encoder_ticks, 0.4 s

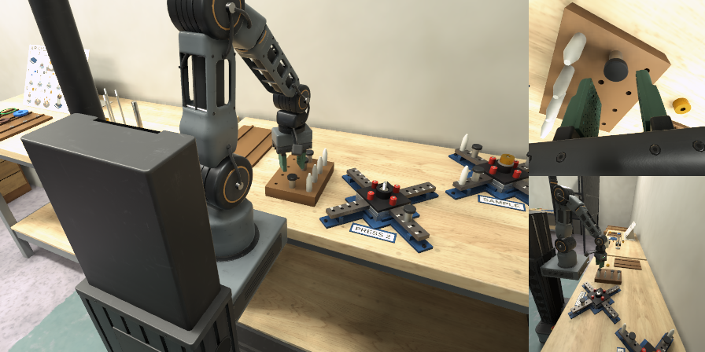R joints 11 -1 140 0 41 129, 331 -53 972, -1 0 -100, -65 76 0, 39. Torso joints 515. Base. Camera -430 -374 1465, 74 40 -54, 45 -89 -5
2174,2038,3645,2046,2514,3511,39,515,0,0,2048

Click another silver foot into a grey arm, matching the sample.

2176,2104,3660,2047,2434,3507,39,515,0,0,2048
